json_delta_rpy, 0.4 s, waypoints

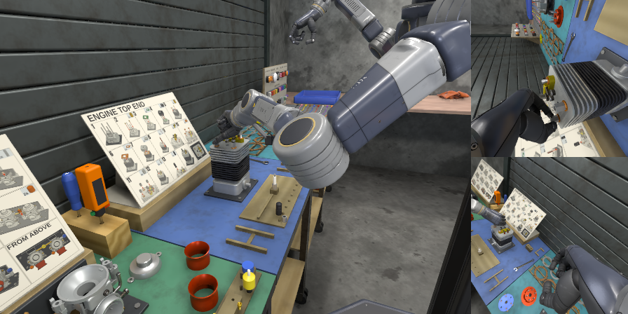R 458 -442 466, -6 17 -98, 94 34 0, 12, tips 17 28 106, 18 66 108, 7 44 74, -10 41 66, -21 39 59. L 634 7 186, 78 13 -61, -17 99 0, 0, tips 15 -37 123, 16 -58 125, 7 -44 65, -9 -41 58, -21 -40 53. Base. Camera 231 735 457, 39 -84 -37, -91 -41 -4

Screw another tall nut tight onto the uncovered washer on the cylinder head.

{"right": {"position": {"x": 0.1, "y": 0.3, "z": 0.1}, "thumb": {"thumb_x": 0.6, "thumb_y": -0.6, "thumb_z": 0.4}, "index": {"index_x": -0.7, "index_y": 0.8, "index_z": -0.1}, "middle": {"middle_x": 0.0, "middle_y": 0.0, "middle_z": 0.1}, "ring": {"ring_x": 0.0, "ring_y": 0.0, "ring_z": 0.1}, "little": {"little_x": 0.2, "little_y": 0.0, "little_z": 0.0}}, "left": {"position": {"x": -1.8, "y": -0.7, "z": -1.1}, "rotation": {"roll": 0.3, "pitch": 0.4, "yaw": -13.4}, "grip": 0.01, "thumb": {"thumb_x": 6.1, "thumb_y": -38.5, "thumb_z": -22.5}, "index": {"index_x": 8.7, "index_y": 39.4, "index_z": -25.6}, "middle": {"middle_x": 0.0, "middle_y": -1.0, "middle_z": -2.0}, "ring": {"ring_x": -1.0, "ring_y": -1.0, "ring_z": -2.0}, "little": {"little_x": -0.1, "little_y": -1.0, "little_z": -1.9}}, "base": {"forward": 0.2, "left": 0.2, "turn_left": 0.0}}
